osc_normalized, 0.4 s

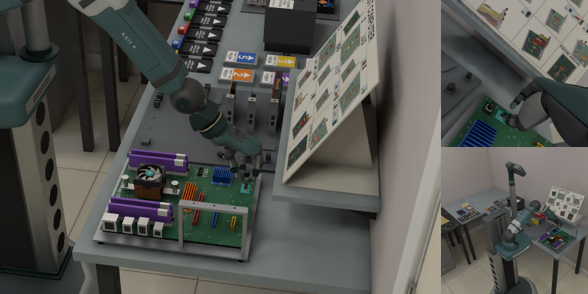R 85 679 60, -2 7 -100, 10 99 7, 7, tips 15 31 124, 15 63 125, 7 44 68. Base. Camera 1283 778 1040, -79 -10 -60, -15 99 2

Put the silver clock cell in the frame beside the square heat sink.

[0.126, -0.427, 0.155, 0.042, -0.088, 0.025, 0.85, 0.000, 0.000, 0.000, 0.000, 0.000, 0.000, 0.000, -0.001, 0.004, 0.000, 0.000, 0.000]
